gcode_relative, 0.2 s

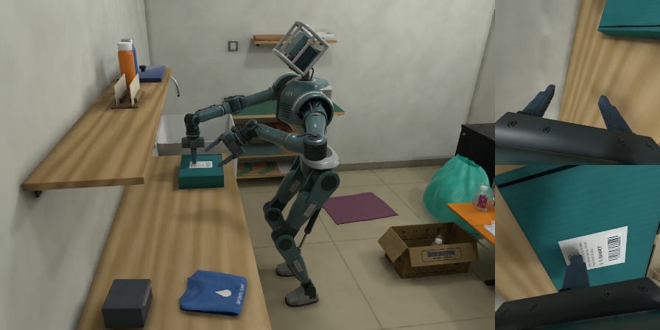R 581 4 86, 1 17 -99, -100 4 0, 0. L 495 291 227, 82 0 -57, -57 1 -82, 80. Base. Camera 567 1768 866, -13 -90 -42, -99 14 0

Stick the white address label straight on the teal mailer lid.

T1 G91 G1 X-17.5 Y0.8 Z0.6
